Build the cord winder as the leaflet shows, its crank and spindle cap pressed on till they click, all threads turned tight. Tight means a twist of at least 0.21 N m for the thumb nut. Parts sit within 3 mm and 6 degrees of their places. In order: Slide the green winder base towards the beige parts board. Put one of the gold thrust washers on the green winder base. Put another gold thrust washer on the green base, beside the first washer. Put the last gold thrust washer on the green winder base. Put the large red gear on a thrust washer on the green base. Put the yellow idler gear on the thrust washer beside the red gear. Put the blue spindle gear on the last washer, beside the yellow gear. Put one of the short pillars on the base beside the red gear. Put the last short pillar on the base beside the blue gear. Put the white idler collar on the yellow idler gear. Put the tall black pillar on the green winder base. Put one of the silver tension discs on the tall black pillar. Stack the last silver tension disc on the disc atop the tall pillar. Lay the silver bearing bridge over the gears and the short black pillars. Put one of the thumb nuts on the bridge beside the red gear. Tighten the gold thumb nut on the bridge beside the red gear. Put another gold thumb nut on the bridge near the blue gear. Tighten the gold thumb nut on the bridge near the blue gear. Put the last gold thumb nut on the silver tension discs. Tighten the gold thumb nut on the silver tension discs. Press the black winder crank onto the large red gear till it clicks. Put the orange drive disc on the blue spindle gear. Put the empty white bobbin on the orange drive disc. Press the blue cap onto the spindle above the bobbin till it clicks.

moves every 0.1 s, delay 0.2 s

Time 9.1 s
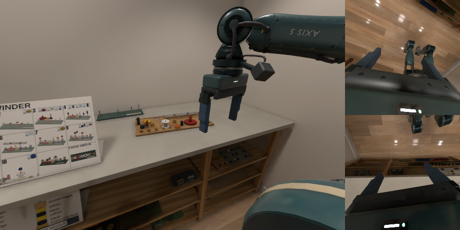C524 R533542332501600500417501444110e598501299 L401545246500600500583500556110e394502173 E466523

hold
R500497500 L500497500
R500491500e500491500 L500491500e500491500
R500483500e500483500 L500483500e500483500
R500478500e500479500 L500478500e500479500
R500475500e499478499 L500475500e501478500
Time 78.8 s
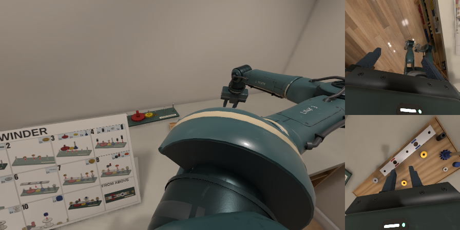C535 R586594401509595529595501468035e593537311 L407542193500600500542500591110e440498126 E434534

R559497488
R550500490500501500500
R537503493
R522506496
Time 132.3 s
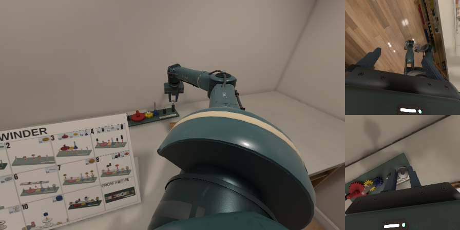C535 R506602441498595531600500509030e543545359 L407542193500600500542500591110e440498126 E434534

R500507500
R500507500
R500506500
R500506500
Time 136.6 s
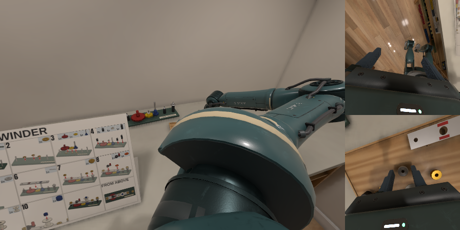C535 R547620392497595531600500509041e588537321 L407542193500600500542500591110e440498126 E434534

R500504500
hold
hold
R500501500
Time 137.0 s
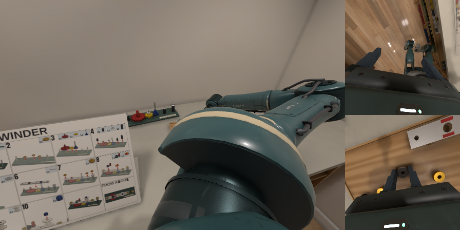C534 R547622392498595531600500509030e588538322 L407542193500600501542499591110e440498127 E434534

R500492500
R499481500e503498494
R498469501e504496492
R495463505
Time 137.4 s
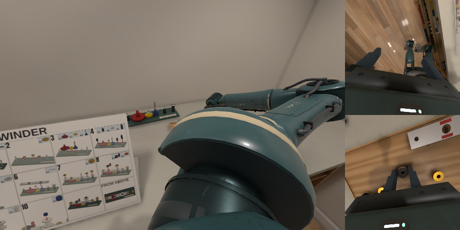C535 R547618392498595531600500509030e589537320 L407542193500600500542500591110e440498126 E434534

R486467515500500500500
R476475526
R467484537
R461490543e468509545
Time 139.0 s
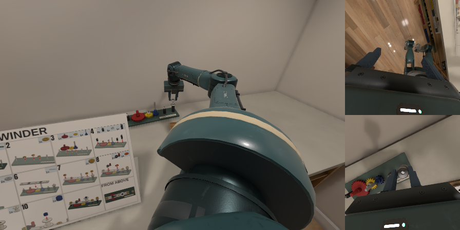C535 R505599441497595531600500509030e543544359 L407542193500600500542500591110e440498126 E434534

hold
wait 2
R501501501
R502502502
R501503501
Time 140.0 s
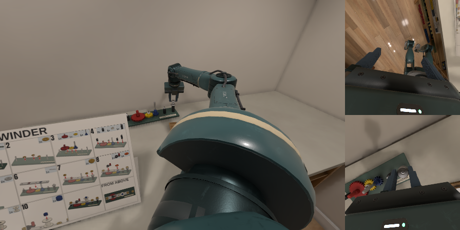C535 R506601441497595531600500509030e543545359 L407542193500600500542500591110e440498126 E434534

R500505500
R500506500
R500507500
R500506500
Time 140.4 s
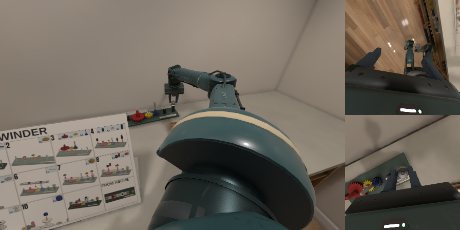C535 R506603441497595531600500509030e543545359 L407542193500600500542500591110e440498126 E434534

R500504500
hold
hold
hold
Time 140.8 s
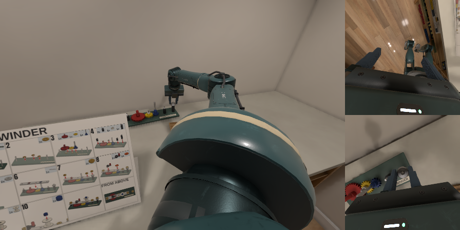C535 R506605441497595531600500509030e543545359 L407542193500600500542500591110e440498126 E434534

R500500500500500500510
R500500500500500500509
hold
hold
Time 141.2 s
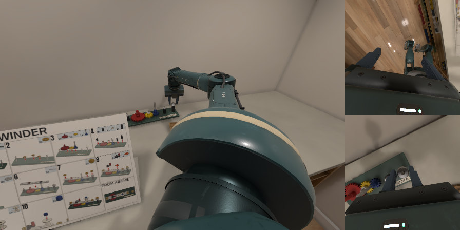C535 R506605441497595531600500509040e543545359 L407542193500600500542500591110e440498126 E434534

R500496500
R500489500
R503483500500502500500
R508479498500504500500
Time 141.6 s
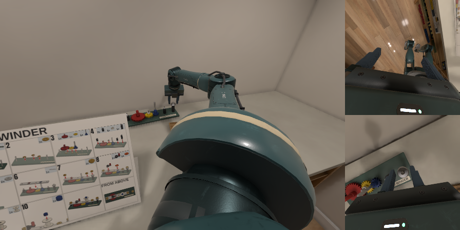C535 R506602441497595531600500509039e543545359 L407542193500600500542500591110e440498126 E434534

R519482494499510501509
R534490490498518501500
R547500486497524501500
R554506484497528502500
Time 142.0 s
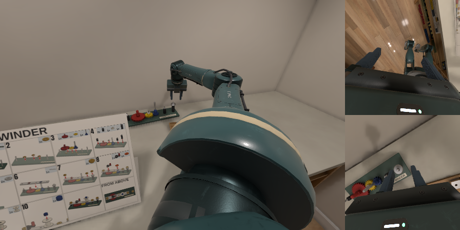C535 R517596437502596529599501488048e549543357 L407542193500600500542500591110e440498126 E434534

R557509482498530503500e533494483
R557511482498530503500e530497482
R558513482498531503500e527496481
R557513482498530503500e523495483
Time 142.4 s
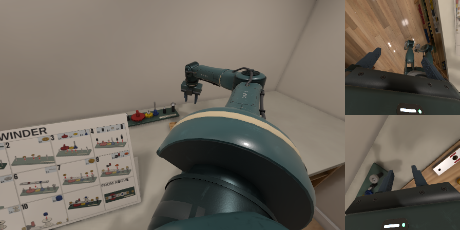C535 R539600430510597524586504450048e564540349 L407542193500600500542500591110e440498126 E434534

R557512482498530503500e521497482
R557511482499531503500e520498481
R555511482500530503500
R553511483500528503500
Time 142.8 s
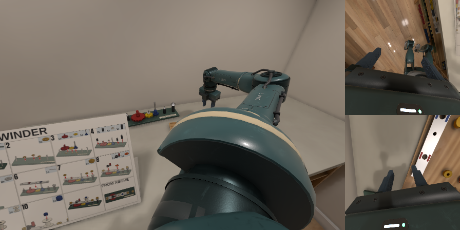C535 R568607420515598516548507413048e574539341 L407542193500600500542500591110e440499126 E434534

R544511486500524503500
R532511490500517502500
R518510495500510501500e503505496
R507508498e501506499
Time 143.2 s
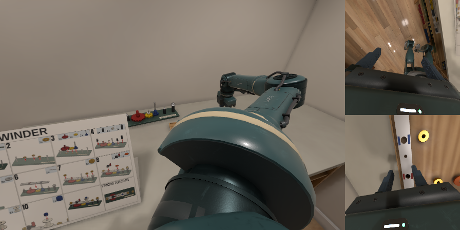C535 R585612414515598512518509402048e578539336 L407542193500600500542500591110e440499126 E434534

R501506499
hold
hold
hold
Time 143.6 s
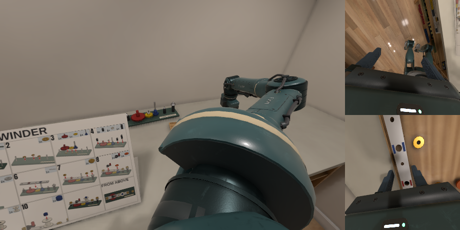C535 R586613414515598511516509402048e578540336 L407542193500600500542500591110e440498126 E434534

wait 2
R502503501
R503507501501501500500
R503511500
R503512500500500500495
R501510500
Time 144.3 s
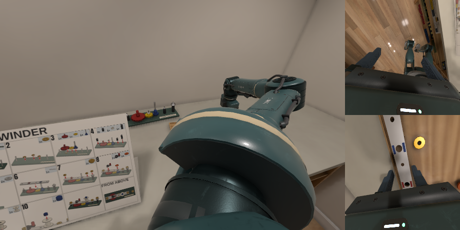C535 R586616414516598512515510402048e578541336 L407542193500600500542500591110e440498126 E434534

R500507500500500500482
R500504500
hold
hold
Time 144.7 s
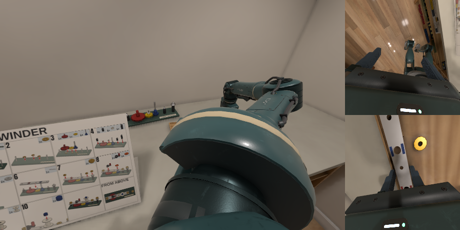C534 R587619414516598512515510402036e578542337 L407542193500600501542499591110e440498127 E434534

R500500500
R500492500
R500480500
R500467499
R499459499e505489494
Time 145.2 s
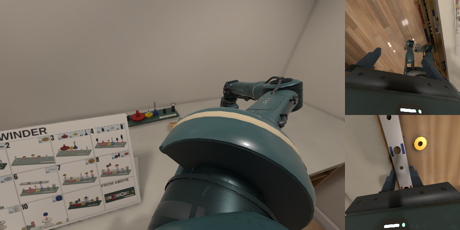C535 R587617414516598512516509402036e578540336 L407542193500600500542500591110e440498126 E434534

R493459500
R486464501
R470475502500499500500
R454485503500498499500
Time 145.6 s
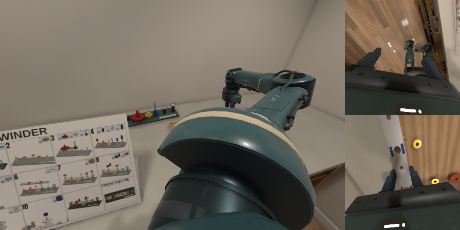C535 R584598414516598512515510402036e579535334 L407542193500600500542500591110e440498126 E434534

R444492504500497499500e489500512
R441496504500497500500
R439496504500497501500
R439495504499497500500
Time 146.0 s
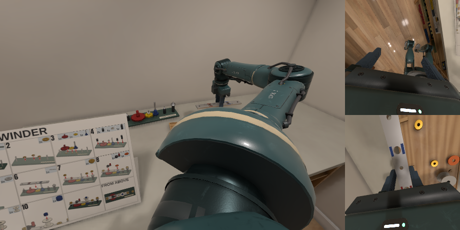C535 R560593416516598513519510402036e575534339 L407542193500600500542500591110e440498126 E434534

R438495504
R439497504500498500500
R439498504500497500500
R438499504500497501500
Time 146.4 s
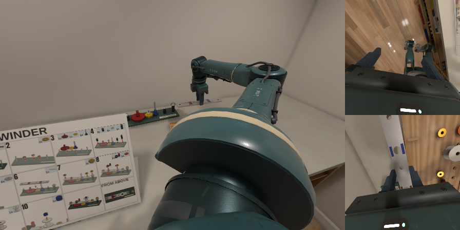C535 R533591419516598513523509403036e563536349 L407542193500600500542500591110e440498126 E434534

R439499504500497500500
R439499504500497500500
R439498504500498500500
R438497504500498500500e447509514
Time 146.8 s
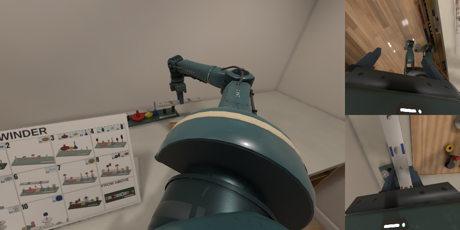C535 R509591421516598513527509404036e545544358 L407542193500600500542500591110e440498126 E434534

R438498504500497500500e443505509
R439497504501497500500
R447500503501497500500
R457501503
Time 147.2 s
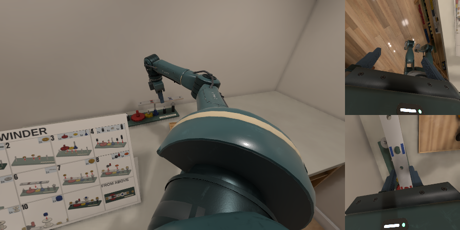C535 R478590424516598513531508405036e520547362 L407542193500600500542500591110e440498126 E434534

R473505502500499500500
R487508501500499500500
R495508501
R499506500
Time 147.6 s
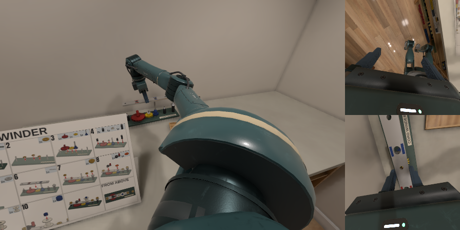C535 R465592425515598514533508406036e505547361 L407542193500600500542500591110e440498126 E434534

hold
R500500500
hold
hold
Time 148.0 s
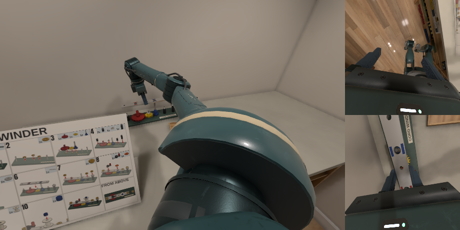C535 R464594425515598514533509406036e505548361 L407542193500600500542500591110e440498126 E434534

hold
R500500502500499501500
R499500504500499502500
R499501503500500502500
R500502501500500501500
R501503500
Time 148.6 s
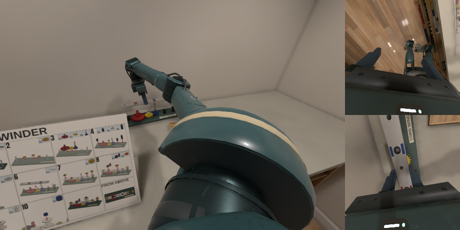C535 R464594426513598514534509406036e504548361 L407542193500600500542500591110e440498126 E434534

R500503500
R500504500
R500505500
R500506500
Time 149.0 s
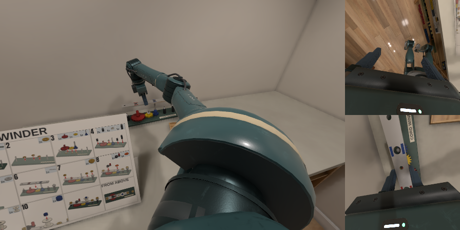C535 R464596426513598514534509406036e504549361 L407542193500600500542500591110e440498126 E434534

R500508500
R500511500
R500513500
R500511499
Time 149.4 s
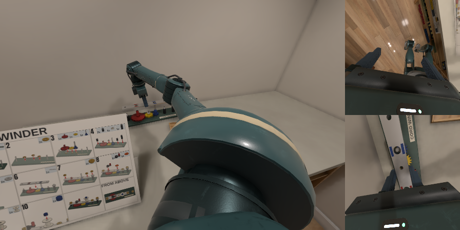C535 R464599426513598514534509406036e504550361 L407542193500600500542500591110e440498126 E434534

R500506499
R501502500
hold
hold
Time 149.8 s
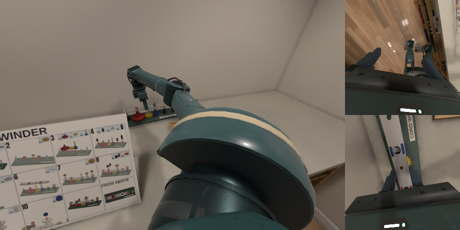C535 R464604426513598514534509406036e505552361 L407542193500600500542500591110e440498126 E434534

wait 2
R500501500
R500502500
R500503500499500500500
R500503500
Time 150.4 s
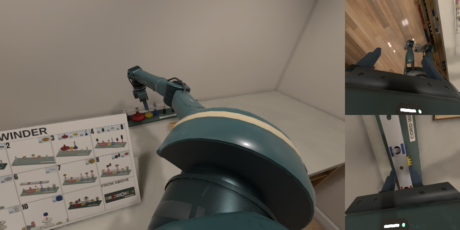C535 R465604426513598514534509406036e505552361 L407542193500600500542500591110e440498126 E434534

R499502500
R500503500
R500504500
R500504500
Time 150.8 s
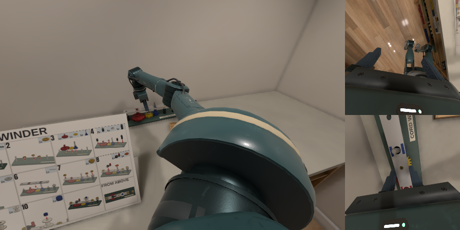C535 R464606426513598514534509406036e504553360 L407542193500600500542500591110e440498126 E434534

R500506499
R500508499
R500507500
R500505500
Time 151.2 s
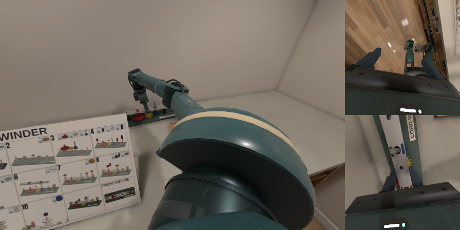C535 R465609426513598514534509406036e504554360 L407542193500600500542500591110e440498126 E434534

R500504500
R500503500
hold
hold
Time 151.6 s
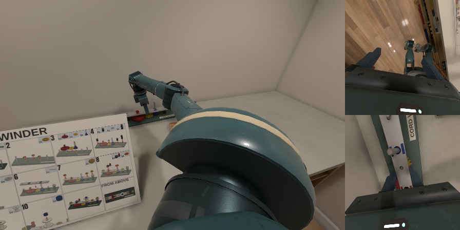C535 R464611426513598514534509406036e503555360 L407542193500600500542500591110e440498126 E434534

R500500500
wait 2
R500500500500501500510
R500500500500501500509
R500500500500500500500
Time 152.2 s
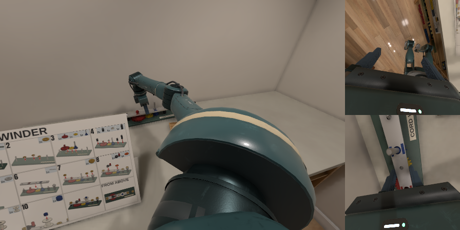C535 R464611426513598514534509406036e503555360 L407542193500600500542500591110e440498126 E434534

hold
R500495500
R500485500
R500472500
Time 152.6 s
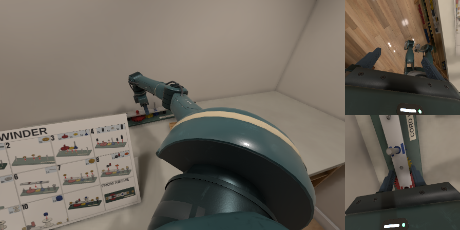C535 R464611426513598514533509406045e503554360 L407542193500600500542500591110e440498126 E434534

R500462500
R506460498500499500500
R516466495500497499500
R529478491500495499496
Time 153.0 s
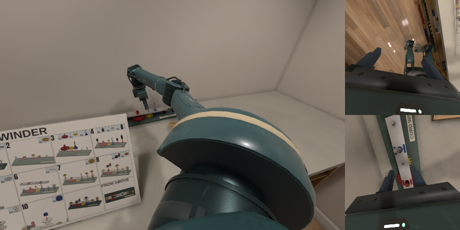C534 R465596426513598514534509406045e506549361 L407542193500600500542500591110e440498126 E434534

R543492486500493498500
R553502482500491497500
R557508480500490497500
R558511479499490498500
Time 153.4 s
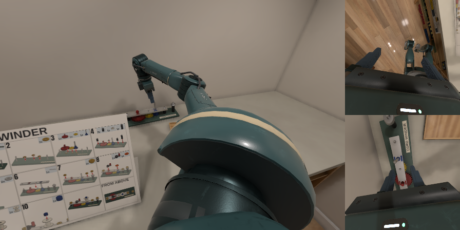C535 R480590421514598516542508410041e529547362 L407542193500600500542500591110e440498126 E434534

R557513479499490498500
R557513479500490497500
R558512479499490497500e548479473
R558511480499490497500e544480469
